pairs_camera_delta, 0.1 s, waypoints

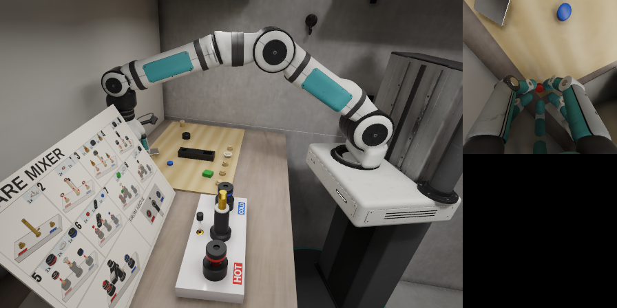R -312 29 835, -6 87 48, -6 48 -88, 29, tips 0 -23 147, 21 -7 147, 13 18 147, -13 19 147, -21 -7 146. Base. Camera 501, 7 -87 -48

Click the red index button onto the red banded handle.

position x=-4 y=+5 z=+0 rotation rx=-0.3 ry=-0.4 rz=+0.1 grip=+1 thumb thumb_x=+0 thumb_y=+0 thumb_z=+0 index index_x=+0 index_y=+0 index_z=+0 middle middle_x=+0 middle_y=+0 middle_z=+0 ring ring_x=+0 ring_y=+0 ring_z=+0 little little_x=+0 little_y=+0 little_z=+0 | base forward=+0 left=+0 turn_left=+0.0
